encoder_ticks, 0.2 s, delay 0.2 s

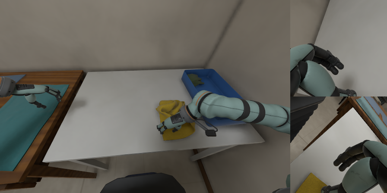R joints 53 74 -46 138 109 -67 -1, 339 -133 71, 0 0 -100, 1 100 0, 40, tips 13 13 105, 18 66 106, 3 65 105. L joints 29 95 -11 106 134 -71 -12, 474 362 154, 0 -1 -100, -64 77 0, 41, tips 13 -12 105, 18 -66 106, 3 -66 105. Torso joints 180. Base. Head -6 37. Camera 186 -8 493, 65 -8 -76, -10 -100 2
2651,2893,1528,3621,3290,1290,2033,40,13,13,105,18,66,106,3,65,105,2375,3125,1919,3257,3570,1245,1916,41,13,-12,105,18,-66,106,3,-66,105,180,0,0,2048,1984,2472

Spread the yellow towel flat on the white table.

2626,2883,1519,3613,3259,1299,2011,40,13,12,105,18,66,105,3,65,105,2375,3124,1918,3257,3570,1245,1917,41,13,-12,104,18,-66,106,4,-66,105,180,0,0,2048,1984,2471
